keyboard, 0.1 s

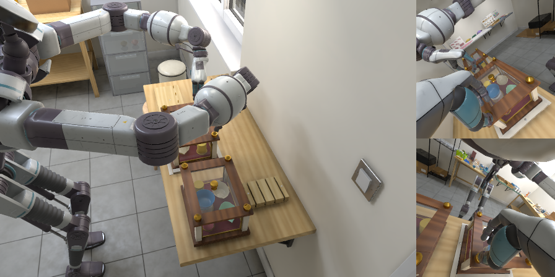R 18 867 960, -1 100 2, -99 -1 11, 26, tips 22 35 153, 34 81 154, 9 82 154. L -40 869 1185, 0 100 -1, -12 1 99, 28, tips 21 -34 153, 33 -82 155, 9 -82 155. Base. Camera 1067, 1 70 72, 100 -1 0

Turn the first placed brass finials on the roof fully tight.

R> d6 w1 q3 L> d5 w1 e1 x1
